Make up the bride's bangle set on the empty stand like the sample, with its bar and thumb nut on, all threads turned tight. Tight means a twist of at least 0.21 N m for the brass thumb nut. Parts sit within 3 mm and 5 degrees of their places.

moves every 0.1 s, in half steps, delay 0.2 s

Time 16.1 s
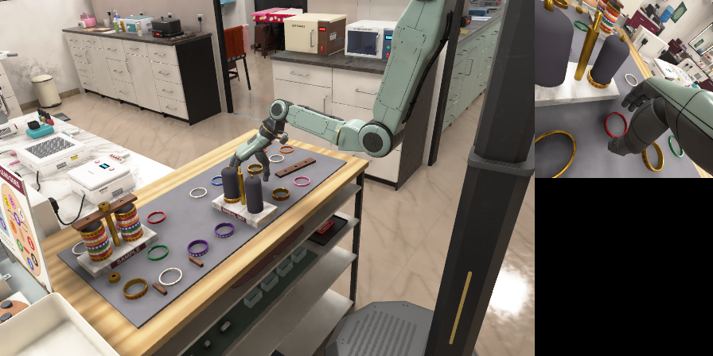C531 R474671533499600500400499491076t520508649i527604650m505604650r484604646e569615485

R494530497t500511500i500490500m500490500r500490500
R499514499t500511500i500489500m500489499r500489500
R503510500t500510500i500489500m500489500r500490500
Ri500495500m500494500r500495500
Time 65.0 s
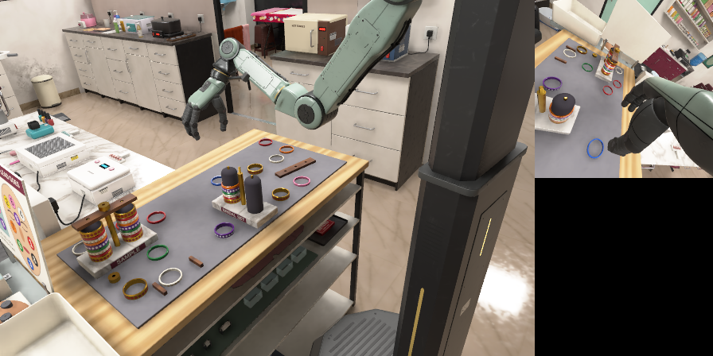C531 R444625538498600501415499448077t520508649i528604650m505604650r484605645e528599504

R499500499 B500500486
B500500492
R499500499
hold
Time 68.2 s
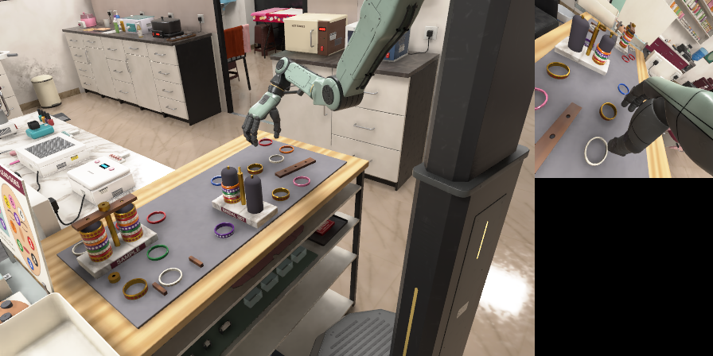C531 R489654575499600500416499446077t520508649i528604650m505604650r484605645e547593517

R525562518501496499500
R512542508
R501522501
hold
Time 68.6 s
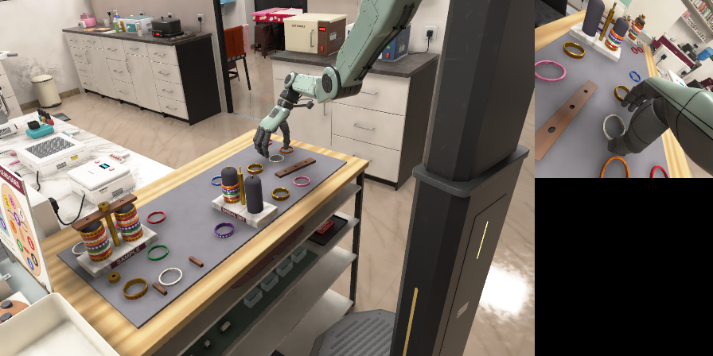C531 R496669581500600499418499443077t520508649i528604650m505604650r484605645e548587526

hold
hold
R500520500t500499500m500499500r500499500
R499538499t500503500i500497500m500495500r500496500
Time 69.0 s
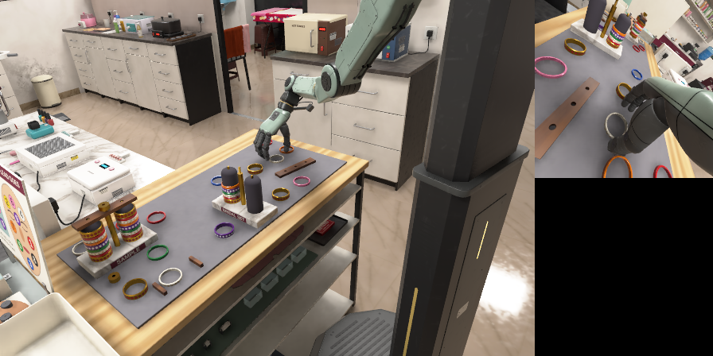C531 R496671581500600500418500443077t520508649i528604650m505604650r484605645e548586527

R499528499499498501500t500507500i500493500m500492500r500492500
R499510501t500510500i500490500m500490500r500490500
Rt499511500i500489500m500488500r500489500
R500510500i500489500m500487500r500490500
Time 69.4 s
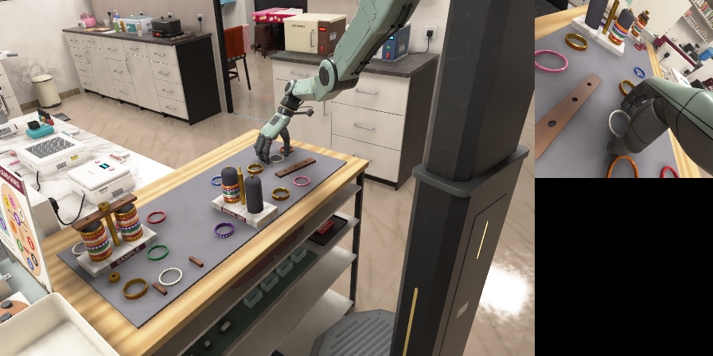C531 R496675581499600499418499443072t521508649i528599650m505599650r484599645e547583530

R500512500500500500500t499511500i500494500m500494500r500495500
Ri499494499m500495499r500496500
R500514497t499511499i499494499m500497499
Rt499512499
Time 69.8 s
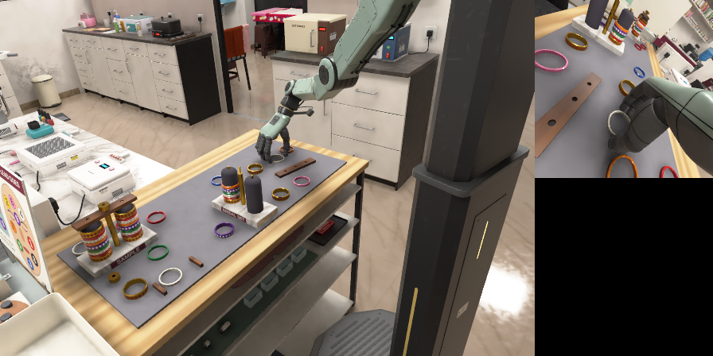C531 R496675581499600500418499442059t521512649i528592651m505589650r484589646e546582531

R500510497t499513499m500498500
R501506499t499504500i500498500m500499500r500497500
R500502497
R500494497
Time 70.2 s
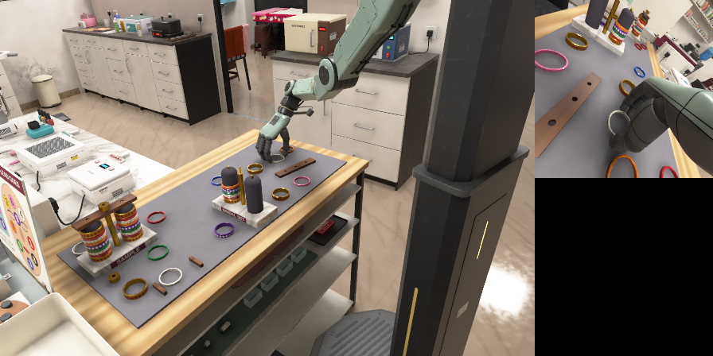C531 R496675581500600500418500443055t520515649i527590650m505588650r484587646e546583531

R500472497t500504499i500496499m500497499r500499500
R498448496500496500500r500498500
R491438480500494500500
R483436465500494500500
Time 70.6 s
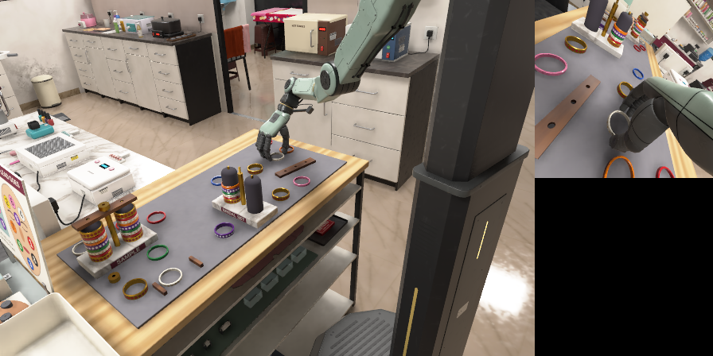C531 R496671581499600500418499442054t520515649i527589650m505588650r484584645e547585528

R478438454500494500500
R470440439500494500500
R463442426497494500500
R460446418497492500500
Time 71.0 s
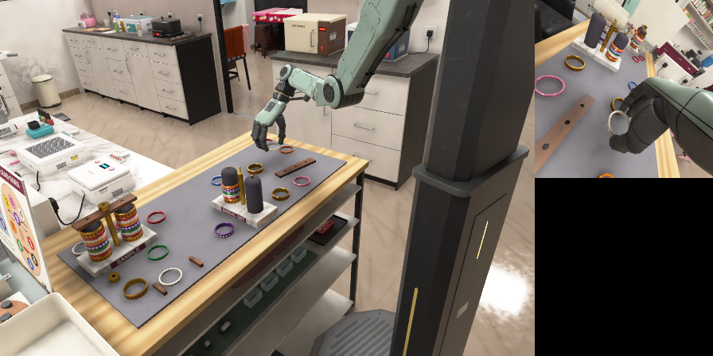C531 R492657573499600501421500438054t520514648i527588650m505587650r484582645e548592519

R457448412499492499500
R455452408499492499500
R455456408497492500500
R455460408497492500500t501505500i500498500
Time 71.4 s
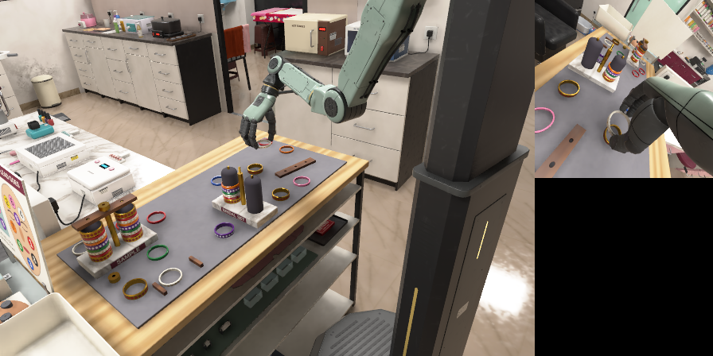C531 R483646555500600501425500434054t520514648i527588650m505587650r484582645e547598507

R455460408499492501500
R455460408499492501500
R455462408497492500500
R454466406497492500500
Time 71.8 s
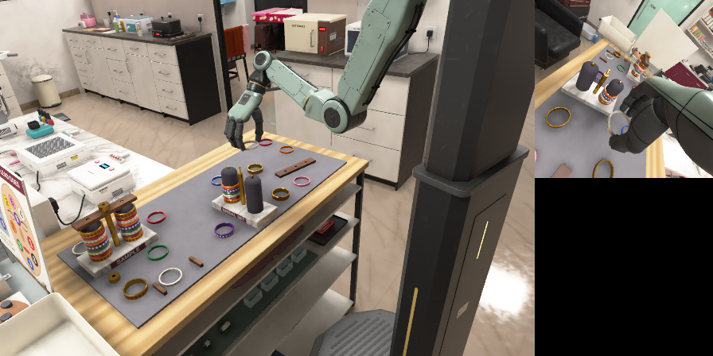C531 R473636535499600501429500430054t520515648i527589650m505587650r484582645e546601498

R455474408499492501500
R458490413499492501500
R464506427497494500500
R478518457497496500500
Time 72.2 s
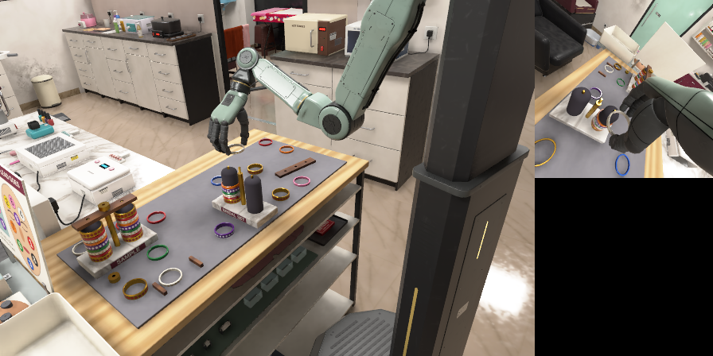C531 R463630514499600501433500425054t521515648i527589650m505587650r484582645e543602491

R491524483
R498516496499498501500
R500504500
hold
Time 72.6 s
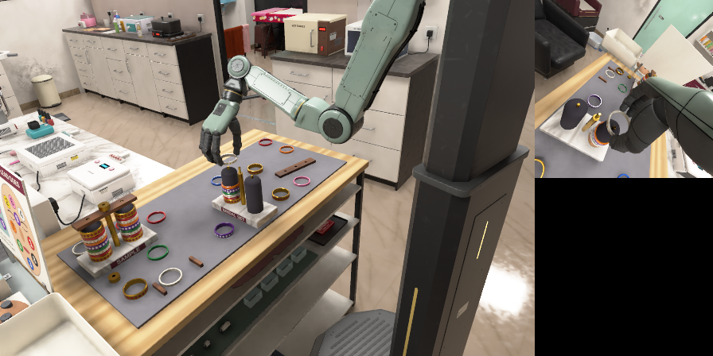C531 R459634506500600500435500424054t521515648i527589650m505587650r484582645e542603487

hold
R499506501
R497514503501500501500
R497526503
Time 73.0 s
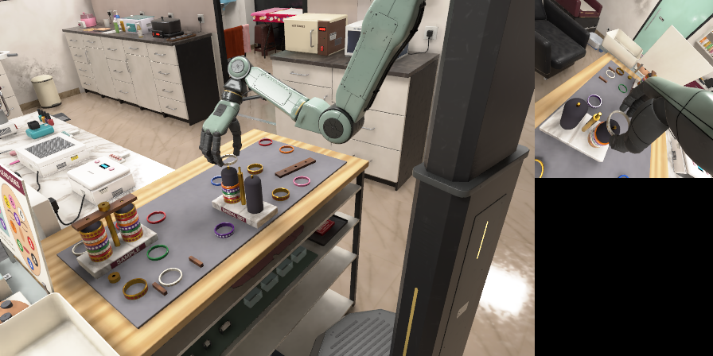C531 R458634506499600499436499423054t521515648i527589650m505587650r484582645e542603487

R499536501
R500542500
R500544500
R500546500
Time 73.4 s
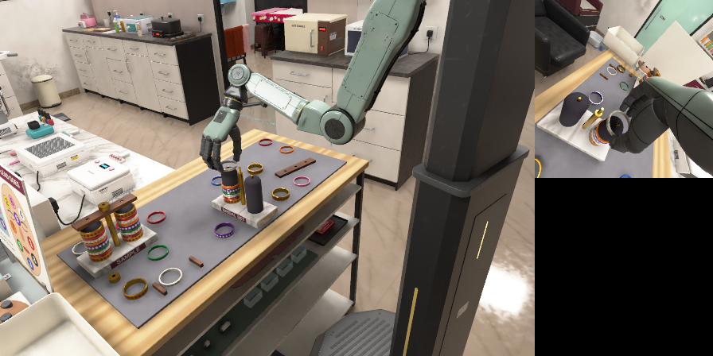C531 R458640506499600500436499423054t521515648i527589650m505587650r484582645e543604486

R500548500
R500538500
R500524500
R500510500
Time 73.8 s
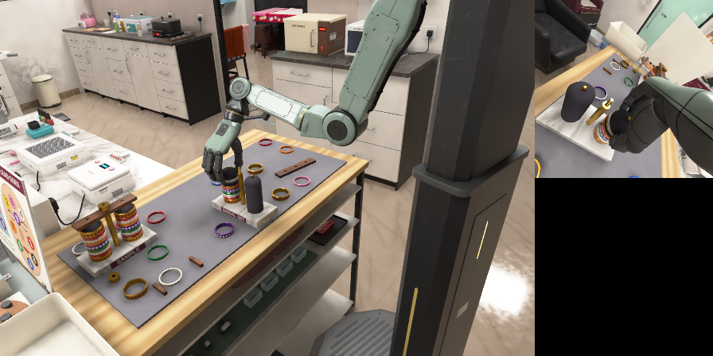C531 R458651506499600500436499423054t521515648i527589650m505587650r484582645e544604485

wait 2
Rt500504500i500498500
Rt500501500i500499500m500499500
R500498500t500499500i500501500m500501500
R500496500r500501500
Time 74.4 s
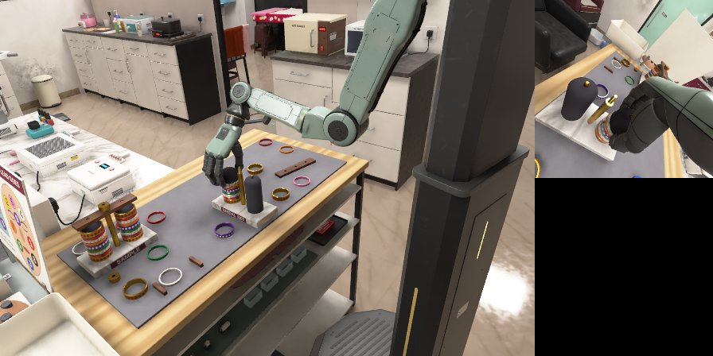C531 R458653506499600500436499423055t521514648i527589650m505587650r484582645e545604485

R500494500t500499500i500501500m500501500r500502500
R500490500t500499500i500501500m500501500
R500472500t500497500i500503500m500503500r500504500
R500452500500502500500t500494500i500509500m500509500r500509500
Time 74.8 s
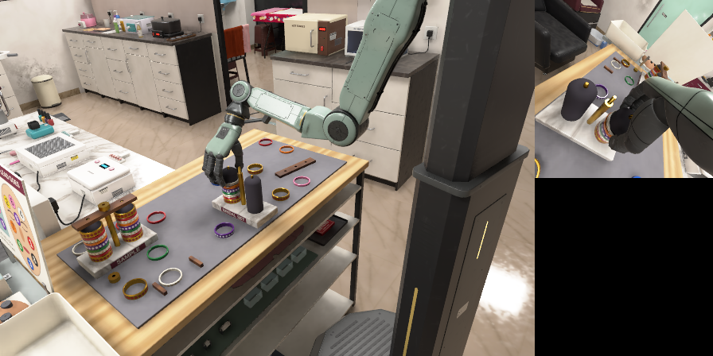C531 R458652506499600500436499423057t521513649i527590650m505588650r484583645e545604485

R493430499500508500500t499492500i500512500m500514500r500514500
R484420496500516500500t499495500i500510500m500512500r500515500
R463434493500526500500t499498500i500506500r500513500
R443458487499532499500t500501500
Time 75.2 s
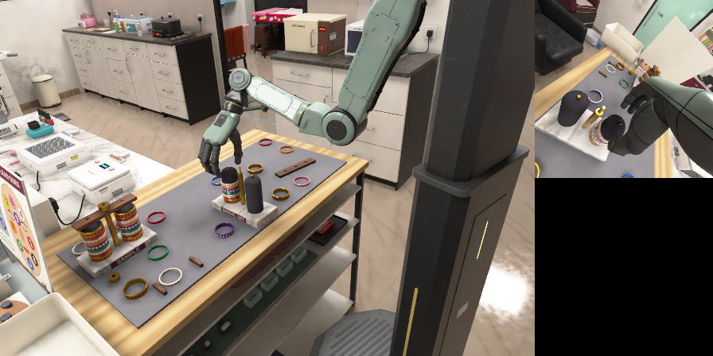C531 R457640506498600500433499426074t520507649i527600650m505600650r484595646e544604485

R425488484499534499500t500502500
R410512481500534500500t500502500
R406532480499534501500
R409542480500534503500
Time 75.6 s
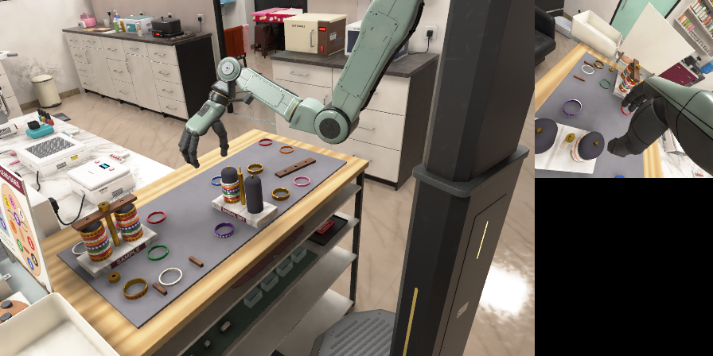C531 R443633503500600500417500444078t520507649i528604650m505604650r484605646e538602485

R413552481501536501500
R415554483500536503500
R417558482502534504500
R419562484503534503500
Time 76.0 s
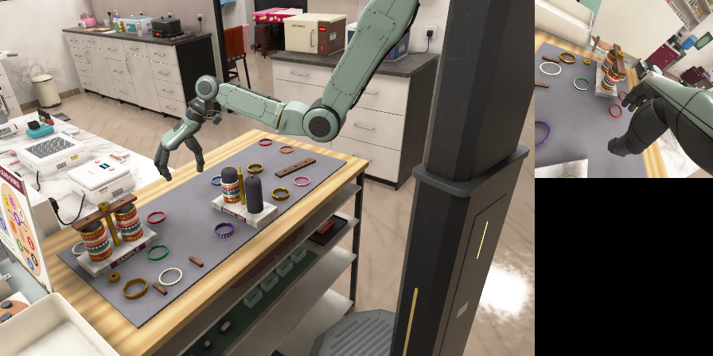C531 R423642499501600500405500468077t520508649i528604650m505604650r484605646e530599483

R425564484501534501500
R432566485500532503500
R446566487502530504500
R459564491502530504500
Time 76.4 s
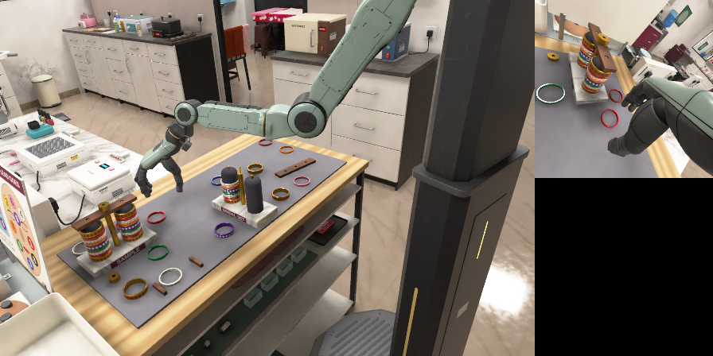C531 R406656495501600499400501494077t520508649i528604650m505604650r484605646e520594481

R473558494503526503500
R486544495501518501500
R496530499501512501500
hold
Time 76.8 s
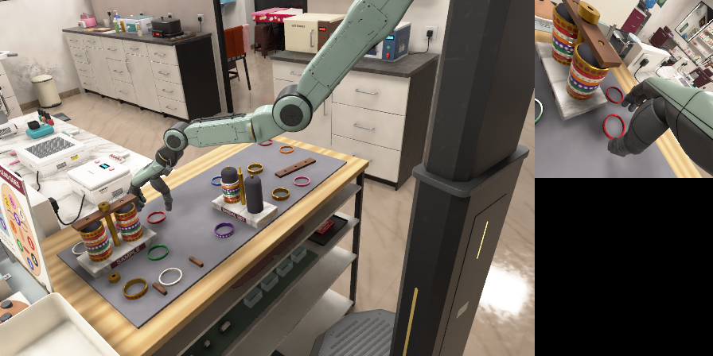C531 R397668493500600500401500514077t520508649i528604650m505604650r484605646e510588479

hold
hold
hold
hold
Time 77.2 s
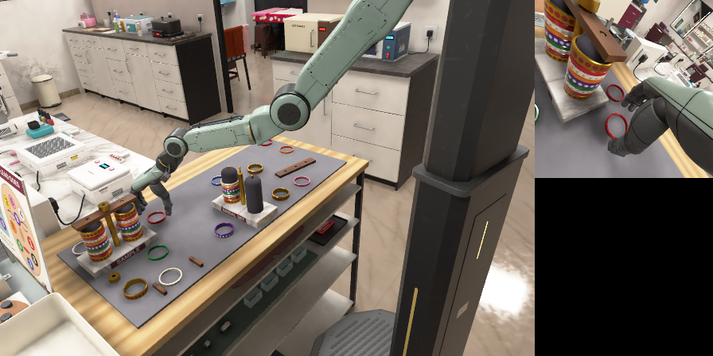C531 R397671493499600500402499518077t520508649i528604650m505604650r484605646e509587478

hold
R500500503
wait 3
R499520501t500504500i500497500m500497500r500497500
R499538501499500499500t500507500i500493500m500493500r500494500
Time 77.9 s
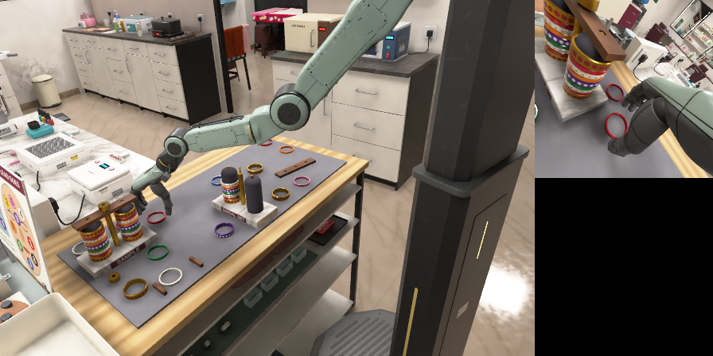C531 R397671494499600501402499518077t520508649i528604650m505604650r484605646e509587478

R499530501t500510500i500490500m500490500r500491500
R499512501t500511500i500489500m500489500r500489500
Rt500512500i500489500m500489500r500489500
Ri500490500m500495500r500495500
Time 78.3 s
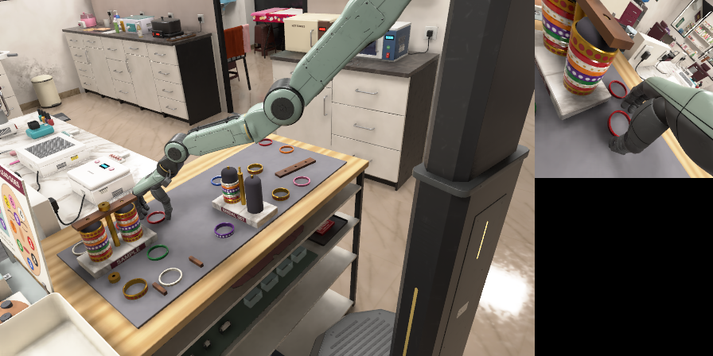C531 R396676494500600500402500518067t520512649i527598650m505598650r484599646e504584479

R503512500t500511500i500495500m500496500r500495500
R503514500t500501500i500499500m500499500r500496500
Rt500503500i500498500r500495500
hold
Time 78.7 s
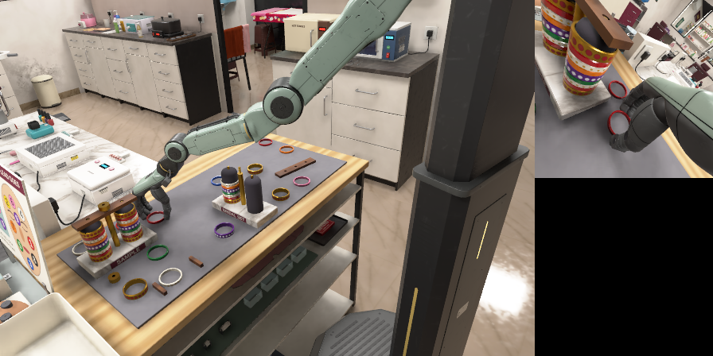C531 R396675494500600500402500518055t520515649i528591650m505589650r484590646e504583479

R503512500t500505500i500497500m500498500r500497500
R506508500
R506502500
R503496500500498500500
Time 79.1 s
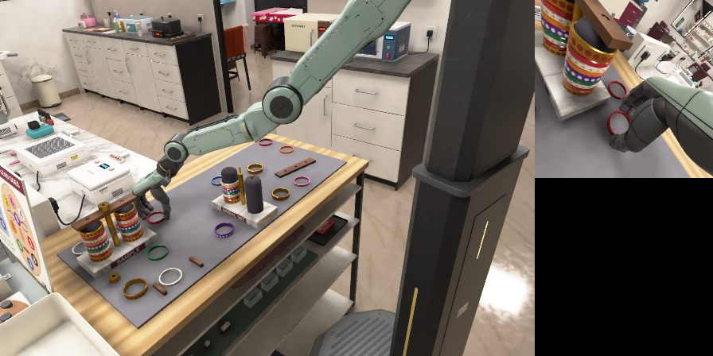C531 R396675494500600500402500518055t520515649i528590650m505588650r484584646e504583479

R503476500500492500500t500505499i500496499m501497499r500499500
R504454501500484500500
R516442504500478500500
R528440505500476500500i499498500
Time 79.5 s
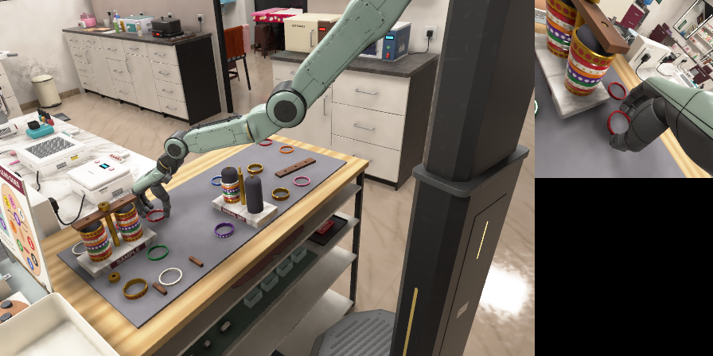C531 R397672494500600500401500514054t520516649i528589650m505588650r484583646e507586479

R537438507500476500500
R548438510500474500500
R563438512499470499500
R574440515499466499500
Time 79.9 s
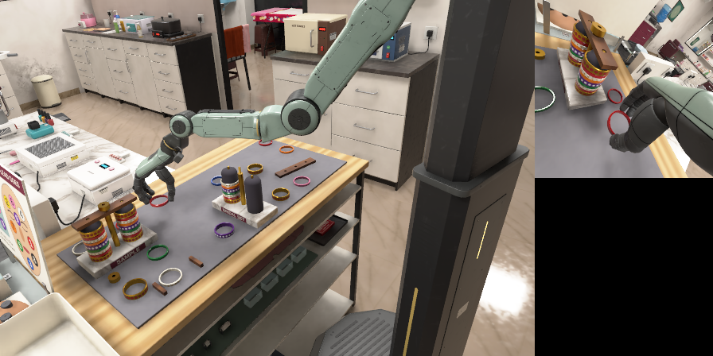C531 R403658495499600500400499496054t520516649i527590650m506588650r484582646e516592480

R583442518499466499500
R585446517500466497500
R587448519500464497500
R588450517498464496500
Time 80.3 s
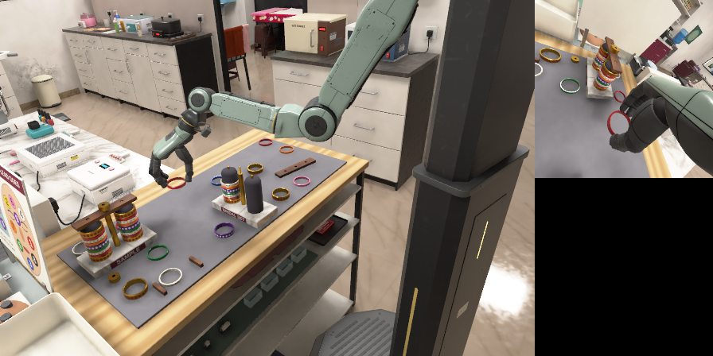C531 R420645498498600500404498471054t520516649i527590650m506588650r484582646e527598482

R590454519498466496500
R591458520498466496500
R594464520498466496500
R587478519499464499500
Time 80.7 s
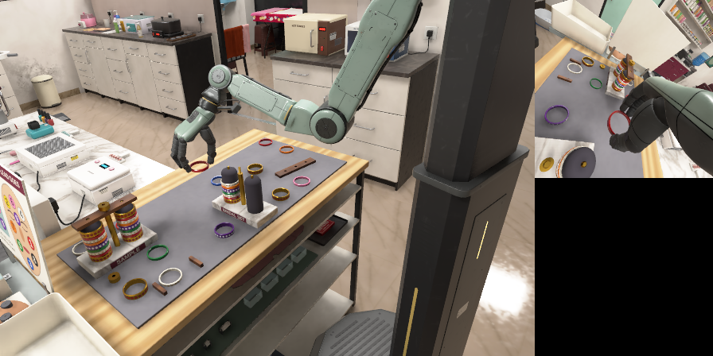C531 R439635502499600500415499447054t520516649i527590650m506588650r484582646e535601484

R575496516500466497500
R550514511498474496500
R523522505498484496500
R507518501500492497500
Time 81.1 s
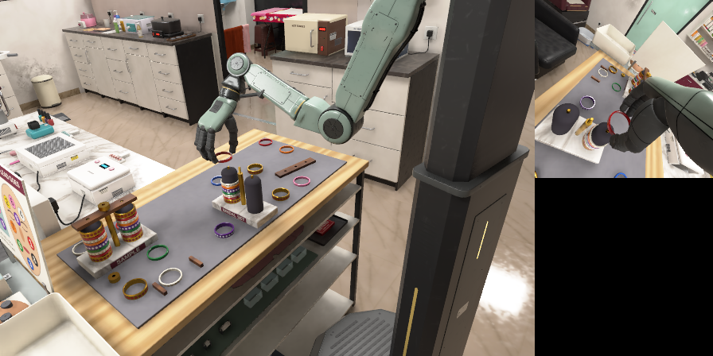C531 R457631506498600500431499427054t520516649i527590650m506588650r484582646e541603486

hold
hold
hold
R500508500
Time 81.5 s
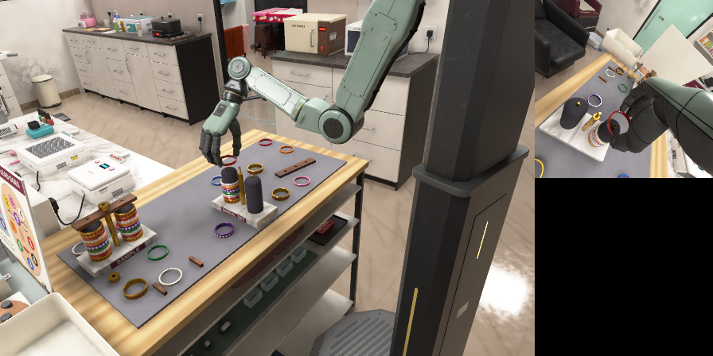C531 R459634506500600499435499424054t520516649i527590650m505588650r484582646e542603487

R499518501
R499532501
R500544500
R501550499
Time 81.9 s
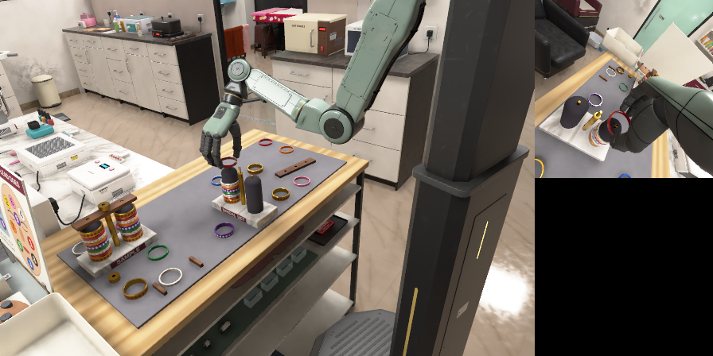C531 R458637506500600499435499424054t520516649i527590650m505588650r484582646e542603487

R500550500
R500542500
R500532500
R500516500
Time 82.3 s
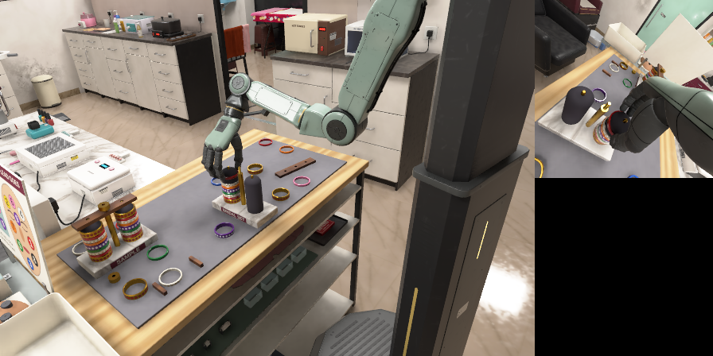C531 R458647506500600499435500424054t520516649i527590650m505588650r484582646e544604485

hold
hold
Rt500504500i500498500m500498500
R500498500t500501500i500499500m500499500
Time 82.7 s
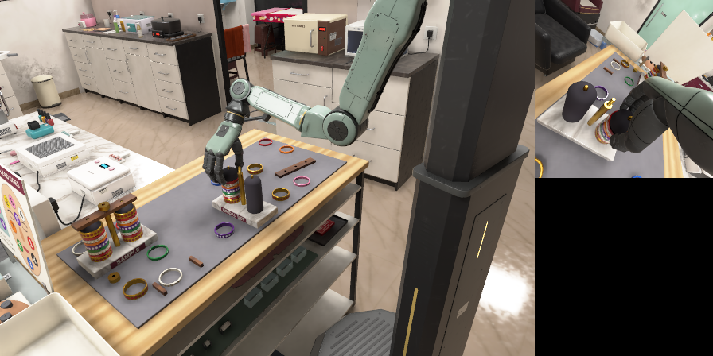C531 R458650506500600499435499424054t520516649i527590650m506588650r484582646e545604485

Rt500499500i500501500m500501500
R500498500r500501500
R500494500t500499500i500501500m500501500r500502500
R500488500t500499500i500501500m500501500
R500470500t500497500i500503500m500503500r500504500
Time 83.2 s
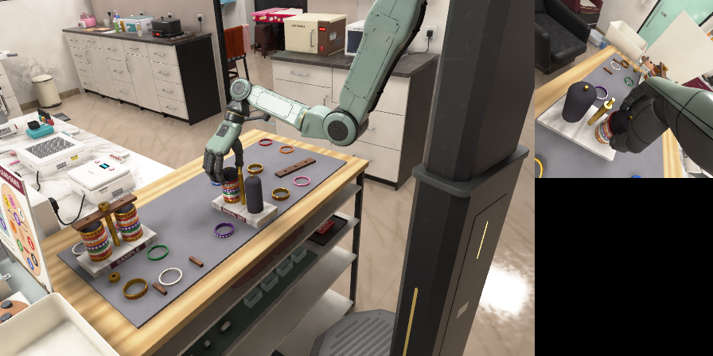C531 R458650506500600499435499424056t520515649i527591650m505589650r484583646e545604485

R500452503t500495500i500509500m500509500r500509500
R505438515t500492500i500511500m500512500r500514500
R511436532i500510500m500511500r500515500
R517458558t500497500r500512500
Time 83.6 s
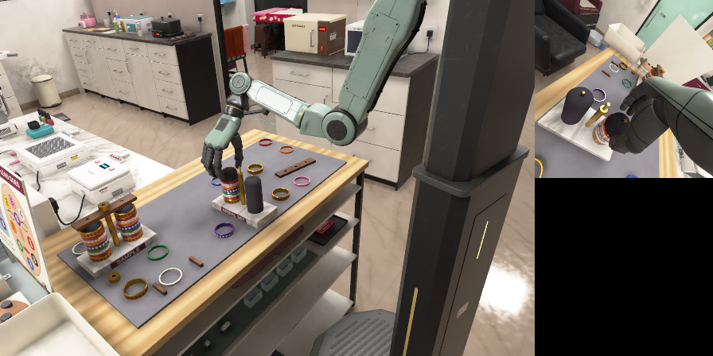C531 R458644506500600500435499424063t520512649i527594650m505593650r484588646e544604486

R523486580t500501500
R528512593
R528528595
R528540593
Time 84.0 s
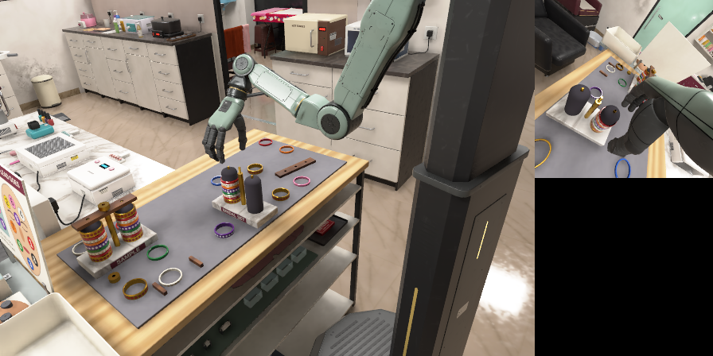C531 R462635518499600499435499424078t520507649i527604650m505604650r484604646e541602492

R528546590
R526554588
R525558584503498500500
R523562577
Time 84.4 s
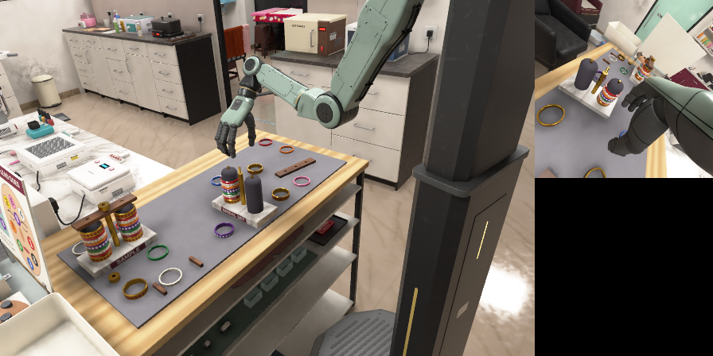C531 R468643539500600499435499424077t520508649i527604650m505604650r484604646e540598502

R522566567
R517566552
R511566538
R506560525
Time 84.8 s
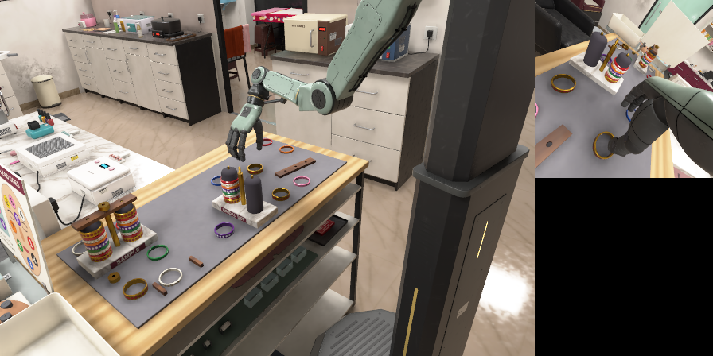C531 R474657556500600499436499423077t520508649i527604650m505604650r484604646e539592513

R503546514
R502528504
hold
hold
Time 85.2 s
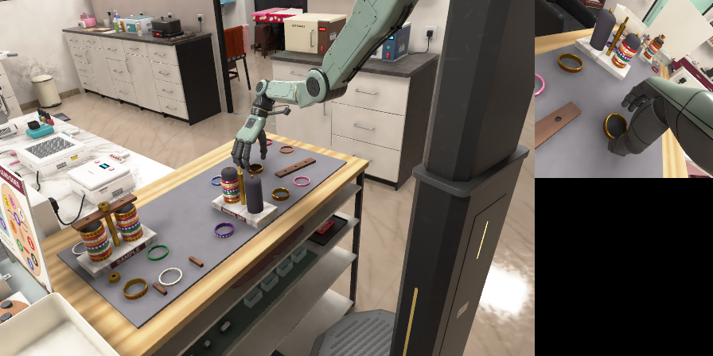C531 R475670562500600499436499423077t520508649i527604650m505604650r484604646e536586521

R500500500
hold
hold
R499512499t500504500i500499500m500497500r500497500
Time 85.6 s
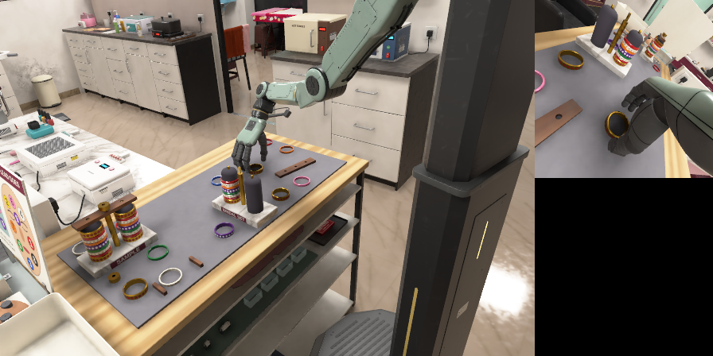C531 R476671562500600500436500423077t520508649i527604650m505604650r484604646e536586521

R500522497t500507500i500496500m500493500r500494500
R500518497t500510500i500492500m500490500r500491500
R500508500500502500500t500511500i500490500m500489500r500490500
Rt500510500i500490500m500489500r500489500
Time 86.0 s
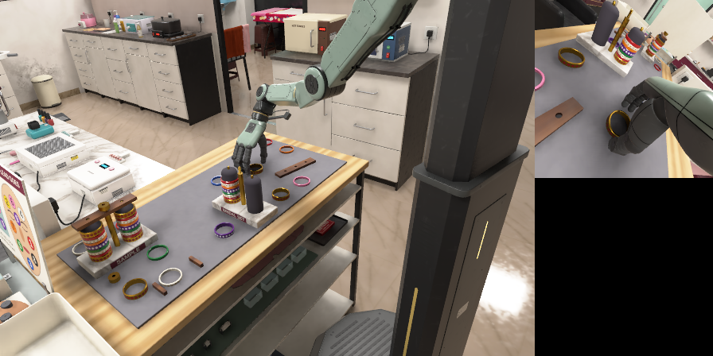C531 R476674562500600500436500423072t520511649i527603650m505601650r484602646e535585522

Rt500509500i500490500m500494500r500495500
Rt500500499i500500499m500500499r500496500
Rt500505499i500500499m500500499
Rm500499499
